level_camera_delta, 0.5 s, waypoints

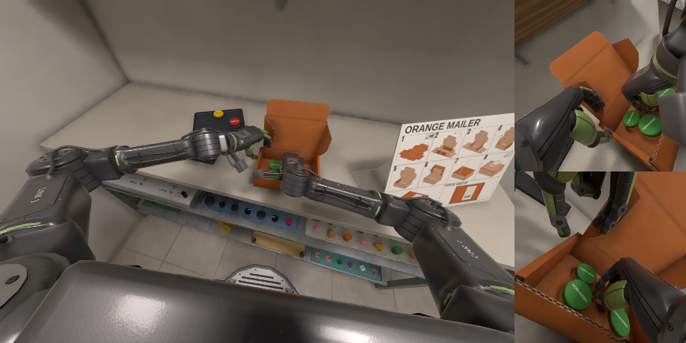R 107 533 400, 4 96 28, 15 -28 95, 0, tips 15 39 123, 16 57 125, 6 43 74, -10 40 67, -21 39 60. L 14 447 426, 33 90 29, -66 43 -62, 46, tips 15 -17 125, 25 -79 126, 6 -75 125, -10 -40 66, -21 -39 59. Base. Head 8 54. Camera 1413, 0 80 59, 100 0 0

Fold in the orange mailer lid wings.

R499516498498500499517t507480504i500500500m500500500r500501500l500500500 L447477500487525518501t500500500i499501499m501498500r500500499l500501500 B500500500
